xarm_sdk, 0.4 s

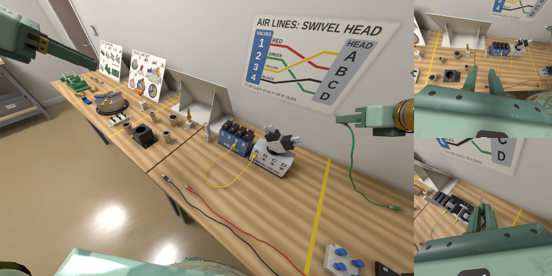R 505 -342 1185, 73 16 -67, 21 -98 0, 12. L 427 327 1332, 58 -49 -65, -65 -76 -1, 26. Base. Camera 127 12 1434, 70 10 -71, 14 -99 0
right.set_servo_cartesian([504.8, -342.4, 1184.7, -179.7, -48.3, 11.7])
right.set_gripper_position(92)
left.set_servo_cartesian([427.2, 327.2, 1332.0, -179.3, -49.2, -41.3])
left.set_gripper_position(197)
base.move(0.0, 0.0, 0.0)

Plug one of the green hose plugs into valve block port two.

right.set_servo_cartesian([489.7, -242.4, 1194.0, -179.6, -48.3, 3.7])
right.set_gripper_position(1)
left.set_servo_cartesian([427.4, 327.1, 1332.0, -179.4, -49.2, -41.3])
base.move(0.0, -0.1, 0.0)
